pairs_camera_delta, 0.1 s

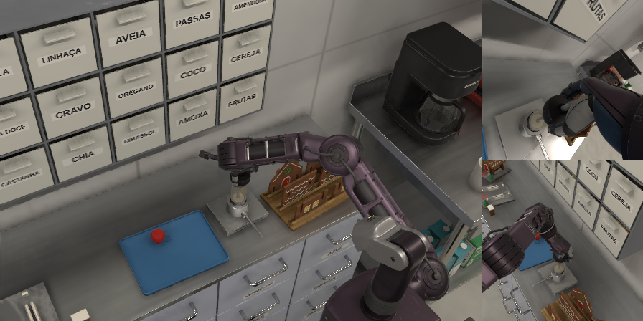R -1 40 1539, -6 67 74, 46 -64 62, 47, tips 12 9 105, 20 68 106, 4 68 105, -8 36 47, -18 35 43. Base. Camera 1322, 6 -68 -73

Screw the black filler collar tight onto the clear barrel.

position x=-1 y=+0 z=-1 rotation rx=-0.3 ry=-1.3 rz=-1.9 grip=+2 thumb thumb_x=+0 thumb_y=-3 thumb_z=+0 index index_x=+0 index_y=+3 index_z=+0 middle middle_x=+0 middle_y=+2 middle_z=+0 ring ring_x=+0 ring_y=-1 ring_z=+0 little little_x=+0 little_y=-1 little_z=+1 | base forward=+0 left=+0 turn_left=+0.0
